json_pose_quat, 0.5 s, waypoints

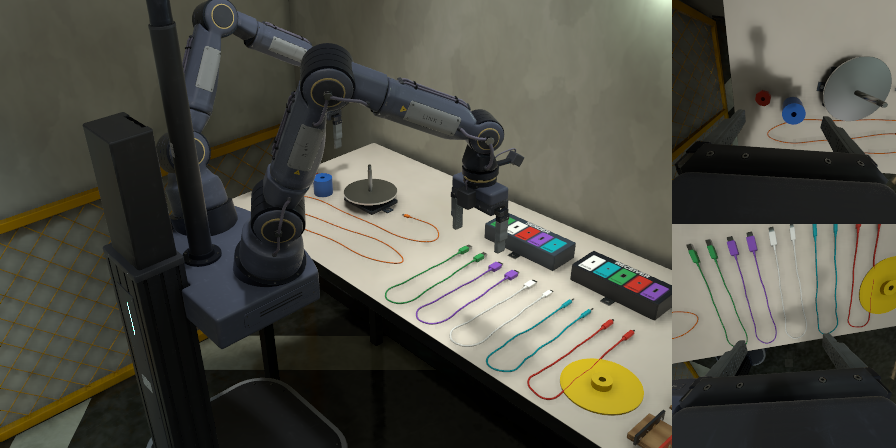R 345 -492 1012, 1 -2 -100, -9 -100 1, 110. L 508 220 955, 0 0 -100, 0 -100 0, 110. Base. Camera -629 -1297 1777, 52 69 -51, 77 -63 -5
{"right": {"position": [0.345, -0.492, 1.012], "rotation": [0.008, 0.999, -0.047, 0.003], "gripper": 0.110}, "left": {"position": [0.508, 0.220, 0.955], "rotation": [0.000, -1.000, 0.000, 0.001], "gripper": 0.110}, "base": [0.000, 0.000, 0.000]}

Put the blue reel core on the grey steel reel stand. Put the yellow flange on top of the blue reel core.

{"right": {"position": [0.351, -0.601, 0.958], "rotation": [0.033, 0.972, -0.231, 0.028], "gripper": 0.069}, "left": {"position": [0.472, 0.195, 0.887], "gripper": 0.090}}
